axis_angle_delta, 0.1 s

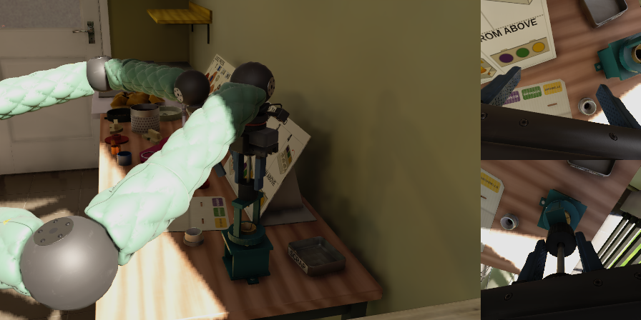R 796 -370 217, 0 0 -100, 48 -88 0, 42. L 828 -173 178, 36 -30 -88, -64 -76 0, 110. Camera 407 -1232 637, 37 86 -37, 92 -38 3

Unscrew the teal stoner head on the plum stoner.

right position: -0.2 0.0 0.1; rotation: 0.17 0.26 -0.95 0.2; gripper: 5.7
left position: 0.0 0.0 0.0
